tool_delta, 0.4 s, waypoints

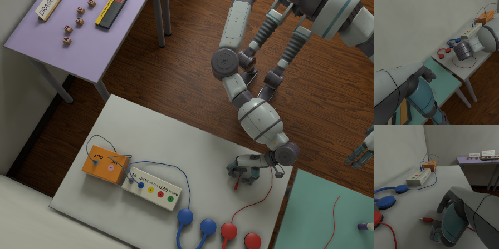R 226 1331 215, -27 82 -51, -88 0 48, 11, tips 24 36 133, 26 81 135, 9 54 92. L 651 1104 301, 0 100 0, 61 0 79, 119, tips 21 13 152, 30 -130 154, 6 -130 154. Base. Camera 2106, 0 94 33, 100 0 0

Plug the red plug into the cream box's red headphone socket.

R503498524501500500501t500500500i500500500m500500500 L500500500500500500500 B500500500
